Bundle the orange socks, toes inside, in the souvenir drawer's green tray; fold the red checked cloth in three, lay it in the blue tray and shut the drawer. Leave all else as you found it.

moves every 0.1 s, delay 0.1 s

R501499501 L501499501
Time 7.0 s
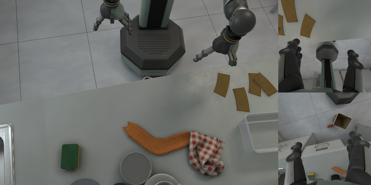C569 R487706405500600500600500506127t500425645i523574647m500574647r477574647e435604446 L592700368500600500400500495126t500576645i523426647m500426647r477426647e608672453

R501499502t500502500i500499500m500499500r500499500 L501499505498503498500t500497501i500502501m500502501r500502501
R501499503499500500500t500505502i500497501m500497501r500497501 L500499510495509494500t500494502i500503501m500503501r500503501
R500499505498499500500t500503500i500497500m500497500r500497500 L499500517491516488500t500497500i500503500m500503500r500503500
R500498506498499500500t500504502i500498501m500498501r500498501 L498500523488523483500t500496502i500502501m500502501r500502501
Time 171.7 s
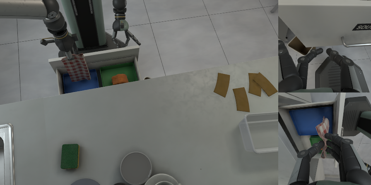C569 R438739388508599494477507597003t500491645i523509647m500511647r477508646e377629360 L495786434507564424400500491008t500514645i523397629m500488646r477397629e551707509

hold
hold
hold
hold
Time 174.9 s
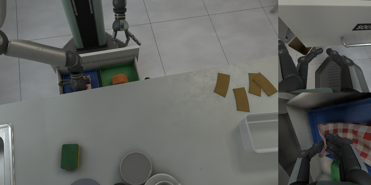C569 R447791347509582444481557580003t500491645i523509647m500510647r477508646e387678363 L495786434507564424400500491008t500514645i523397629m500488646r477397629e551707509

R504513485496499499500e497513505
R503511485496500498500e498512505
R502509489e501508504
R502506492498500499500
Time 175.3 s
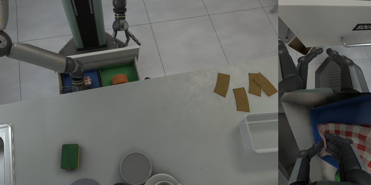C569 R448796341510579439482562577003t500490645i523509647m500510647r477508646e386683365 L495786434507564424400500491008t500514645i523397629m500488646r477397629e551707509

hold
hold
hold
hold
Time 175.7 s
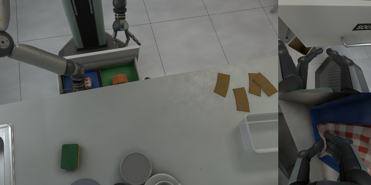C569 R449797339511577438482563575003t500490645i523509647m500510647r477508646e387683365 L495786434507564424400500491008t500514645i523397629m500488646r477397629e551707509

R499499500499500500500t500500499m500498499
R500499499498500500500r500501500
R500499499498500499500t500496500i500504500m500502500r500505500
R500499500498500499500t500498500i500501500m500501500r500503500
R500498499498500499500t500495500i500504500m500504500r500505500
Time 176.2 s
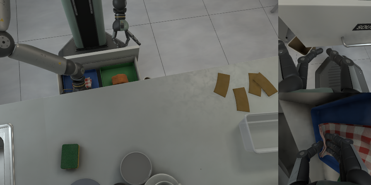C569 R449797338511576436482565574006t500488645i523511646m500511647r477511646e388683365 L495786434507564424400500491008t500514645i523397629m500488646r477397629e551707509

R500498499t500494500i500505500m500505500r500505500
R500498497498500500500t500495500
R501498495498500499500t500499500i500501500m500501500r500501500e499502501
R502496492497500499500t500498500i500502500m500502500r500502500e498501500
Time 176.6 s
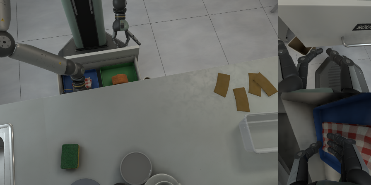C569 R449797337512574434482567572015t500483645i523515646m500515647r477515646e388683365 L495786434507564424400500491008t500514645i523397629m500488646r477397629e551707509

R501492491497500499500
R500485499498500499500t500497500i500503500m500502500r500503500
R497479509t500499500i500501500r500501500
R494476520503500501500t500498500i500502500m500502500r500502500
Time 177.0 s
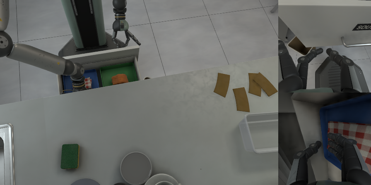C569 R449791336513572432483569570018t500481645i523517646m500517647r477517646e385681364 L495786434507564424400500491008t500514645i523397629m500488646r477397629e551707509

R492473527508500502500
R490472534512499502500t500498500i500502500r500502500
R489470539513499502500e471507506
R488469541514499503500m500501500e481509506
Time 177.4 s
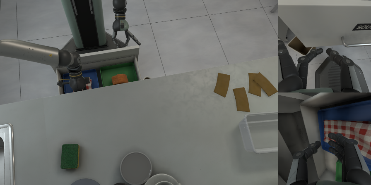C569 R447781349512581442481559578021t500480645i523519647m500519647r477519646e375681365 L495786434507564424400500491008t500514645i523397629m500488646r477397629e551707509

R488467538514499503500t500499500i500501500r500501500e492502502
R486462530514499503500t500499500m500501500r500501500e500479491
R484456521513499503500e503453482
R483452510511498503500e498436481
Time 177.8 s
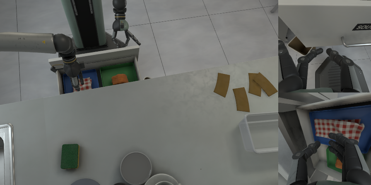C569 R442766363511591460478542588023t500479645i523520647m500519647r477520646e369680365 L495786434507564424400500491008t500514645i523397629m500488646r477397629e551707509

R483452502509497502500e490430487
R483452498508497502500e486429493
R484454497508497502500e483434501 Le500502498
R488462497507497501500e483452505
